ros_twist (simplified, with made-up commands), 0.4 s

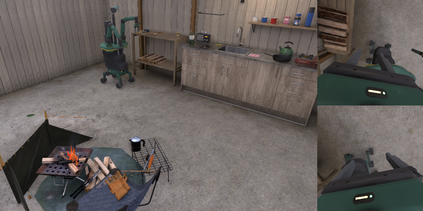R 371 -217 744, 0 0 -100, 0 -100 0, 110. L 377 254 1057, 0 0 -100, -4 -100 0, 62. Base. Camera 3510 -3388 2005, -51 72 -47, 81 58 0

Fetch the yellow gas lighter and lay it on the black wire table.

right_twist: {linear: {x: 0.000, y: 0.000, z: 0.000}, angular: {x: 0.00, y: 0.00, z: 0.00}}
right_gripper: {position: 0.110}
left_twist: {linear: {x: -0.112, y: 0.207, z: 0.020}, angular: {x: 0.00, y: 0.00, z: -0.02}}
left_gripper: {position: 0.062}
cmd_vel: {linear: {x: 0.001, y: 0.000}, angular: {z: 0.001}}
